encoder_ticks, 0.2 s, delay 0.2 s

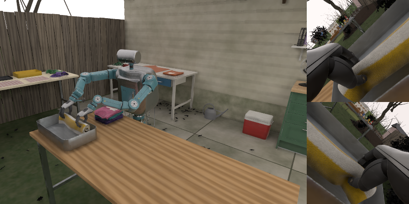R joints 98 26 -102 75 45 -50 70, 709 -144 894, 20 0 -98, 98 3 20, 20, tips 18 31 123, 20 66 125, 4 66 125. L joints 67 8 -44 70 13 -69 37, 711 86 895, 21 -1 -98, -98 4 -21, 18, tips 16 -32 124, 22 -65 125, 4 -65 125. Torso joints 245. Base. Camera 1412 1334 1576, -73 -59 -34, -63 77 2
3165,2346,889,2902,2560,1479,2841,20,18,31,123,20,66,125,4,66,125,2809,2139,1552,2843,2199,1263,2468,18,16,-32,124,22,-65,125,4,-65,125,245,0,0,2048

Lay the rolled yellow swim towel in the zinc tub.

3125,2325,889,2851,2512,1517,2859,6,16,42,120,20,56,122,4,62,123,2795,2126,1545,2786,2175,1334,2474,3,17,-45,120,20,-55,122,4,-61,124,245,0,0,2048
